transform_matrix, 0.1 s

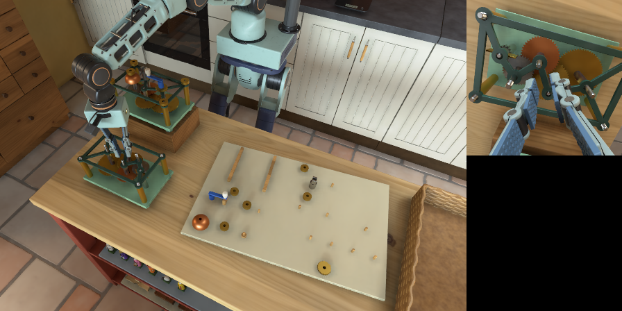R 699 -112 968, 1 0 -100, 49 -87 0, 20. Base. Camera 1120 446 1703, -58 -26 -77, -43 90 1
matrix: 0.872 0.489 0.010 0.699 0.489 -0.872 0.002 -0.112 0.009 0.003 -1.000 0.968; gripper: 0.020
base: 0.000 0.000 0.000

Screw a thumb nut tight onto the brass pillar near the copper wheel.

matrix: 0.870 0.493 0.014 0.699 0.493 -0.870 0.010 -0.102 0.017 -0.002 -1.000 1.004
